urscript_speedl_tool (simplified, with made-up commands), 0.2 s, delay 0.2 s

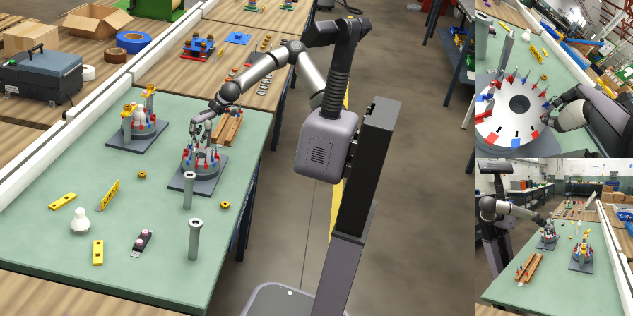R -36 894 1604, -2 97 -24, -97 -7 -22, 3, tips 13 28 104, 13 50 105, 5 37 62, -9 34 55. Base. Camera 1000, 6 51 86, 99 -11 0

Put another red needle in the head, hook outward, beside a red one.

speedl(in_tool([-0.035, -0.012, -0.153, 0.11, -0.17, -0.48]), a=5)
rq_move(237)
set_thumb([0.000, 0.000, 0.000])
set_index([0.000, 0.000, 0.000])
set_middle([0.000, 0.000, 0.000])
set_ring([0.000, 0.000, 0.000])
set_base([0.000, 0.000, 0.00])
